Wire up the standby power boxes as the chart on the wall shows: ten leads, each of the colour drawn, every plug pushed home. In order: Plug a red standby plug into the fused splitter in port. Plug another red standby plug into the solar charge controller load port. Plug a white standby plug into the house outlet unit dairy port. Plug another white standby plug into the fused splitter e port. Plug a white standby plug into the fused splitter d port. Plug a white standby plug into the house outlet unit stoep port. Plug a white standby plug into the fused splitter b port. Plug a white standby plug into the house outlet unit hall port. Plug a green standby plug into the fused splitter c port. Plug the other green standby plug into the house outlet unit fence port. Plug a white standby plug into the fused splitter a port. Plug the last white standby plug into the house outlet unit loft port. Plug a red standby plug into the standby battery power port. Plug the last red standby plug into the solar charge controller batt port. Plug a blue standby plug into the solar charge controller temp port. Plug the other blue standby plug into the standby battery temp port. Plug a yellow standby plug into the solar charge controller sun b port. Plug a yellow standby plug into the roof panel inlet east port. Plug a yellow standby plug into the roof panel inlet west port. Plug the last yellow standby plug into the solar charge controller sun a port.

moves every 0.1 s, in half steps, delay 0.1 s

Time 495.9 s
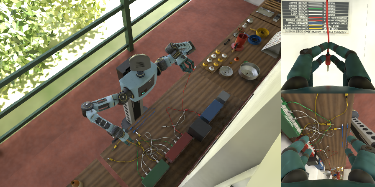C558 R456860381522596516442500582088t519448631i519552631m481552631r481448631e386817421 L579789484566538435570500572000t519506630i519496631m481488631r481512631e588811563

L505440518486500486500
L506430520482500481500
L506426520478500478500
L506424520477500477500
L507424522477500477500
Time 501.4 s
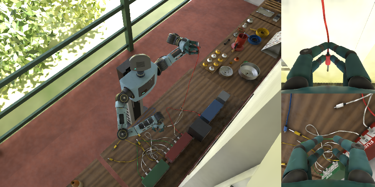C558 R518903415498600496596500471022t519481631i519519631m481519631r481481631e449861390 L583748494571485431570500571000t519506630i519496631m481488631r481512631e586810566

R568562565509618492500
R574574571508614490500
R580584576505604489500
R570588569503578491500
R554586555502550492500
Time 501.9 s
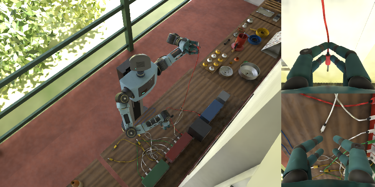C558 R534917429501600501546501411023t519481631i519520631m481519631r481480631e463874400 L583748494571485431570500571000t519506630i519496631m481488631r481512631e586810566

R532572536
R517554522
R505534511
hold
R498506501
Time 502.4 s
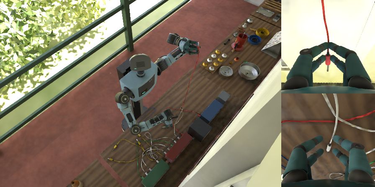C558 R542931437504600501525500403023t519481631i519520631m481519631r481480631e468880408 L583748494570485431570500571000t519506630i519496631m481488631r481512631e586810566

hold
hold
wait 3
R496498498
hold
hold
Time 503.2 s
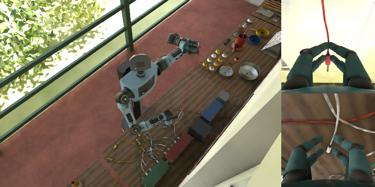C558 R542932437505600501525500403023t519481631i519520631m481519631r481480631e468880408 L583748494570485431570500571000t519506630i519496631m481488631r481512631e586810566

hold
R491508494500508500500e494498494
R485516488500516500500
R480526485500526500500
R478532486500534500500
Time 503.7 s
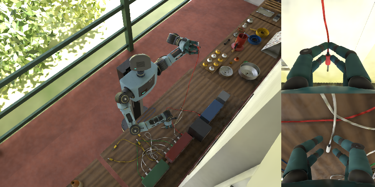C558 R541933436505600501522500402023t519481631i519520631m481519631r481480631e467880408 L583748494570485431570500571000t519506630i519496631m481488631r481512631e586810566

R483534490500530500500
R488532493500520500500
R494524499
R497516499
R498510501
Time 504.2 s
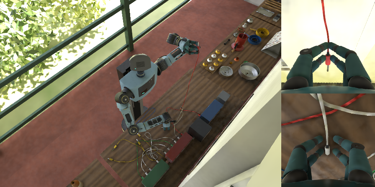C558 R538939434505600501505500400023t519481631i519520631m481519631r481480631e463883409 L583748494570485431570500571000t519506630i519495631m481488631r481512631e586810566

hold
hold
R497502499
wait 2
Rt500506500i500495500m500495500r500505500
hold
Rt500506500i500494500m500495500r500505500
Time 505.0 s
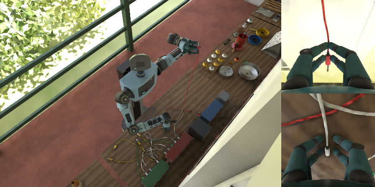C558 R538940434505600500505500400020t519482631i519519631m481519631r481481631e463883409 L583748494570485431570500571000t519506630i519495631m481488631r481512631e586810566

Rt500506500i500494500m500495500r500505500
Rt500506500i500494500m500495500r500505500
Rt500506500i500494500m500495500r500505500
Rt500506500i500494500m500494500r500505500
Ri500494500m500499500r500500499
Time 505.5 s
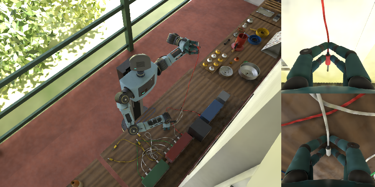C558 R538940434505600500505500400001t519492631i519510631m481514632r481488631e463883409 L583748494570485431570500571000t519506630i519495631m481488631r481512631e586810566

R497502502t500503499i500495498m500494498r500506498
Rt500503498i500494497m500492497r500507497
Rt500502498i500496497m500494498r500506498
Rm500494498
hold
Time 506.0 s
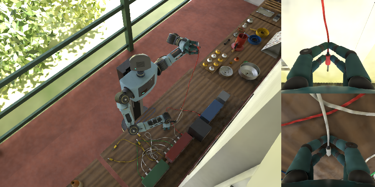C558 R538940434505600500505500400000t519494631i519507631m481514631r481489631e463883409 L583748494570485431570500571000t519506630i519495631m481488631r481512631e586810566

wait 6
Rt500501499i500498499m500495498r500504498
Rt500495500i500503500m500499499r500499499
Rt500489500i500510500m500504499r500494500
Rt500488500i500511500m500506500r500492500
Rt500491500m500506500r500493500
Ri500505500m500506500r500493500
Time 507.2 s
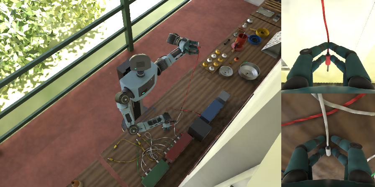C558 R538940434505600500505500400017t519483631i519516631m481517631r481484631e463883409 L583748494570485431570500571000t519506630i519495631m481488631r481512631e586810566

hold
hold
Rm500502501r500498501
Rr500499501
R500492500
R502480499m500501501r500500501
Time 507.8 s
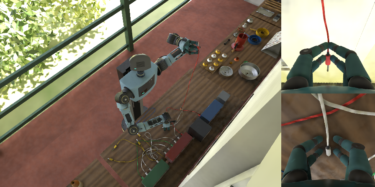C558 R538940434505600500505500400023t519480631i519519631m481521631r481479631e463883409 L583748494570485431570500571000t519506630i519495631m481488631r481512631e586810566

R503466501m500499500r500501500
R504454499m500498500r500502500
R504456499
R503470501
hold
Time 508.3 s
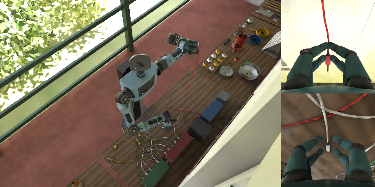C558 R539933434505600500505500400023t519480631i519520631m481520631r481480631e464882408 L583748494570485431570500571000t519506630i519495631m481488631r481512631e586810566

R498494501
hold
hold
R494508499
R493518500500496500500
R492528498500494500500
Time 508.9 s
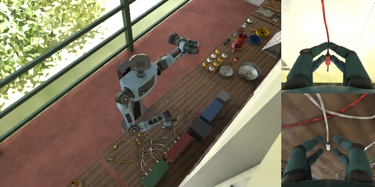C558 R539932434505600500505500400023t519480631i519520631m481520631r481480631e465881408 L583748494570485431570500571000t519506630i519495631m481488631r481512631e586810566

R492532498499492498500
R494532499
R494528499499496498500
R497520499
R497514499
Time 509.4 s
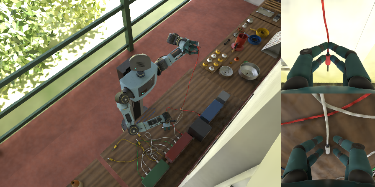C558 R538938434505600500509500400023t519480631i519520631m481520631r481480631e463883409 L583748494570485431570500571000t519506630i519495631m481488631r481512631e586810566

R498508501
hold
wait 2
Rt500504500i500496500m500494500r500505500
hold
R497500499t500504501i500496501m500494500r500505500
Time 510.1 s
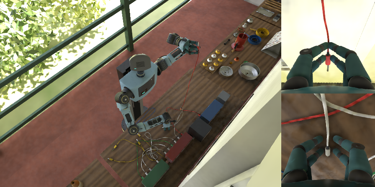C558 R538940434505600500509500400021t519481631i519519631m481519631r481481631e463883409 L583748494570485431570500571000t519506630i519495631m481488631r481512631e586810566

Rt500504501i500496501m500494500r500506500
Rt500505500i500495500m500494500r500505500
Rt500506500i500494500m500494500r500506500
Rt500506500i500494500m500499500r500501500
Rt500506500i500494500m500499499
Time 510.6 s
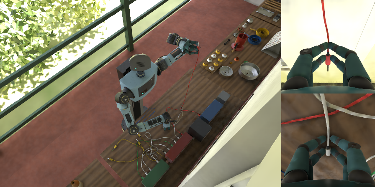C558 R539940434505600500509500400007t519489631i519512631m481513632r481487632e463883409 L583748494570485431570500571000t519506630i519495631m481488631r481512631e586810566

Rt500505500i500494500
Rt500504497i500493496m500489496r500510496
Rt500510493i500483490m500479490r500520490
Rt500505497i500492495m500487495r500513495
Rt500501500i500498499m500493498r500507498
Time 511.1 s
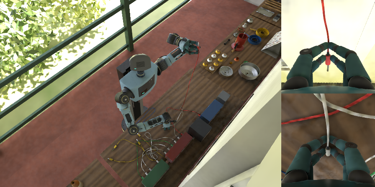C558 R538940434505600500509500400000t519494630i519506630m481511631r481488631e463883409 L583748494570485431570500571000t519506630i519495631m481488631r481512631e586810566

Ri500499499
Rt500501499
hold
hold
Ri500497499
Rt500502500
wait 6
Rt500500499i500498499m500494498r500506498
Rt500495500i500504500m500500499r500501499
Rt500489500i500510500m500506499r500495499
